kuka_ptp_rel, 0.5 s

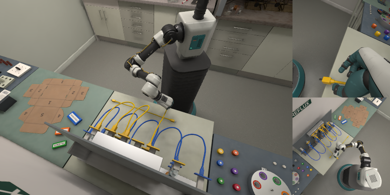R joints 6 55 124 89 -82 -18, 365 -254 896, -23 16 -96, 55 83 0, 15, tips 15 26 124, 15 68 125, 7 43 74, -10 40 66, -21 39 60. Torso joints 313. Base. Camera 832 -444 1679, -57 6 -82, 15 99 -4

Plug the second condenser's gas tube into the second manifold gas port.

PTP_REL {A1 -1.97, A2 -5.24, A3 1.66, A4 -5.91, A5 -2.76, A6 -2.09}
GRIP(15.1)
